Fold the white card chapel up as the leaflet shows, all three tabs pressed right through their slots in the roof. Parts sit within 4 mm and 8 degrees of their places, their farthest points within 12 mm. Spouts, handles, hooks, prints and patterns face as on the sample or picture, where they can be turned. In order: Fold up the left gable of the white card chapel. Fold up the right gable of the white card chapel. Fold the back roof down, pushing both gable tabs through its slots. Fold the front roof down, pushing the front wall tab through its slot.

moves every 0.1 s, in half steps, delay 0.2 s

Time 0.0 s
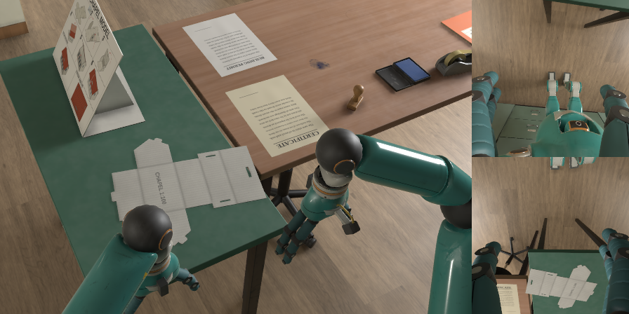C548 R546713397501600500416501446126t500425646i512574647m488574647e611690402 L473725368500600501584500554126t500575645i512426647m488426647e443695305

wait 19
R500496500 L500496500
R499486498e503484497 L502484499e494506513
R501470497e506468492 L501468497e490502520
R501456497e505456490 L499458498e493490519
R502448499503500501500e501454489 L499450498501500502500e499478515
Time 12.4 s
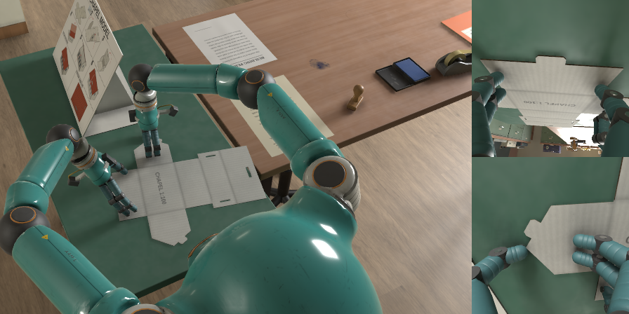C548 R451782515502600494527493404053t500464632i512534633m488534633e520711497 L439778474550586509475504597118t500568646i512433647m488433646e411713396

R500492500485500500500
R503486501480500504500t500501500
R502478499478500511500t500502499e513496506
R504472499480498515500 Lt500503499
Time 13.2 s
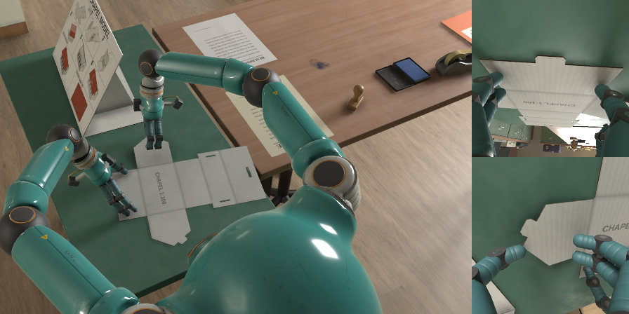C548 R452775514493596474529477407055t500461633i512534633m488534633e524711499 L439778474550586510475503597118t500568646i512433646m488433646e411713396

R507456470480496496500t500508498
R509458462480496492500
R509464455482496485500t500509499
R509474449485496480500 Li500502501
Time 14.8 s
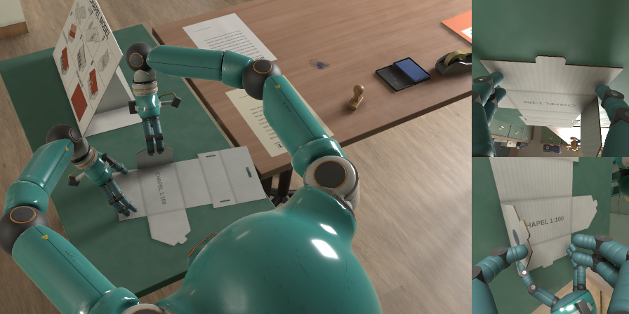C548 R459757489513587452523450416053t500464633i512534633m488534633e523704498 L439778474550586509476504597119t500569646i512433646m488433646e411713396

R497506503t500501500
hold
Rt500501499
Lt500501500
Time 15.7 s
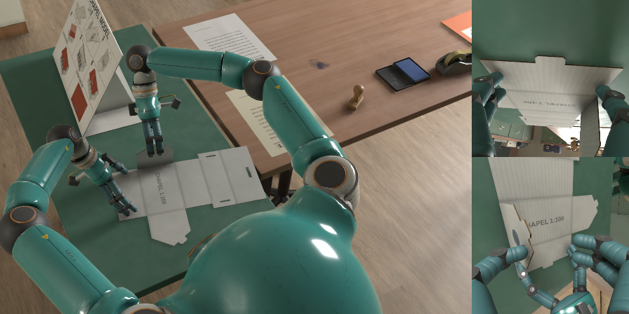C548 R459758488513587452523450416052t500465632i512534633m488534633e523705498 L439778474550586509476504597119t500569645i512433647m488433646e411713396

R509550463514500506500
R506556473514500504500
R504554480511500503500
R504546486507500502500
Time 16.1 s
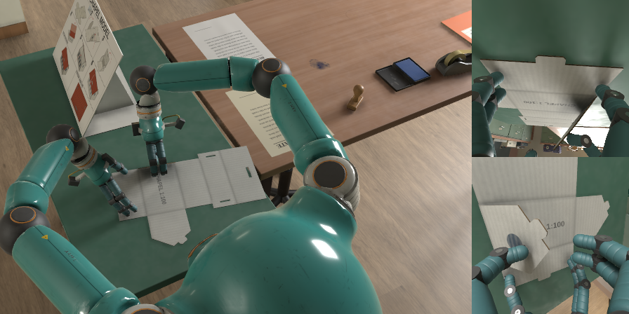C548 R461767479510592462524460411051t500465632i512534633m488534633e528705501 L439778474550586509476504597119t500569645i512433647m488433646e411713396

R502536493504500501500 Li500503501
R501528497t500499501
R499518498 Lt500499500
hold
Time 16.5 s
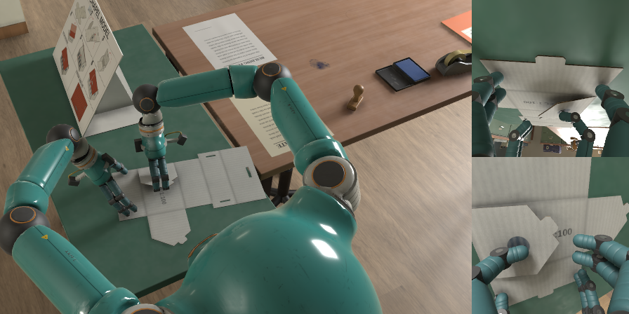C548 R462776477510594467524465409051t500466632i512534633m488534633e529708501 L439778474550586509476504597119t500569645i512433647m488433646e411713396

hold
Lt500499501
hold
hold
Rt500499501
hold
hold
hold
Rt500498501
hold
Lt500499500i500504501
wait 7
R499498503500500500500
R499484504503500501500
R496468508507498502500e506474500 Lt500498500
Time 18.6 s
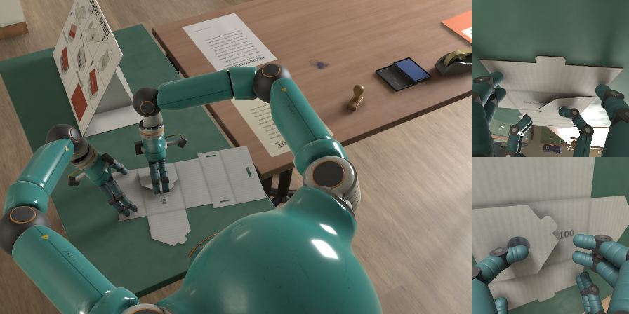C548 R462777477510594467524466409052t500465632i512534633m488534633e529709501 L439778474550586509476504597119t500569645i512433646m488433646e411713396

R495458512512498505500t500500499e504462499
R493454523518500505500t500501499 Lt500498501
R489454537523500505500 Li500505502
R485466551525500507500
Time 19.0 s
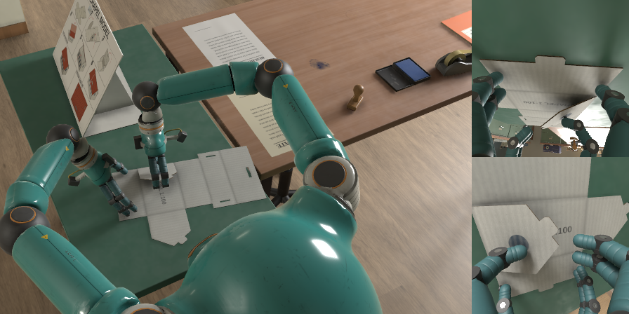C548 R461772478508596472526471408053t500464633i512534633m488534633e530705501 L439778474550586509476504597119t500568645i512432646m488433646e411713396

R482482562528500508500
R485498564525500507500
R484508555518500505500
R486510547511500503500
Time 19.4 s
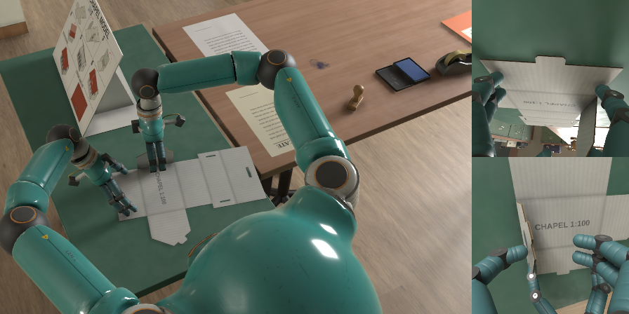C548 R459764488503599490526490404052t500465632i512534633m488534633e531698501 L439778474550586509476504597118t500568645i512433647m488433646e411713396

R489506539
R493502530
hold
R497502503
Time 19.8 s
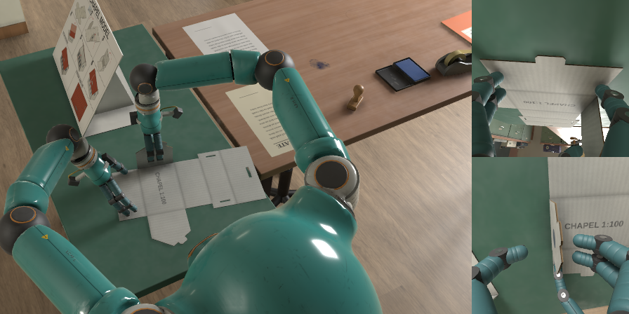C548 R456765500501600500527499404052t500465632i512534633m488534633e529699500 L439778474550586509476504597118t500568646i512433647m488433646e411713396

Li500505501
hold
R497502505
R495500512
R496500514
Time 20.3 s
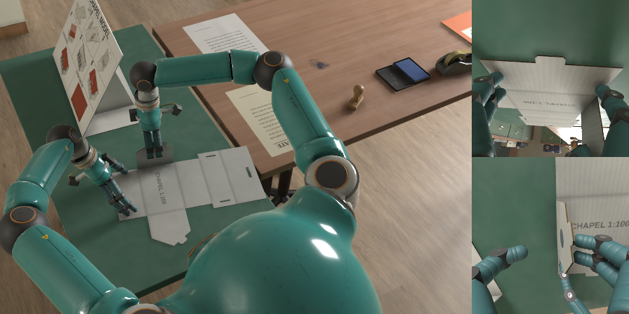C548 R455765501500600500527500404052t500465632i512534633m488534633e529699500 L439778474550586509475504597118t500568646i512433646m488433646e411713396

R496500514
Lt500497501i500506502
hold
R499502503
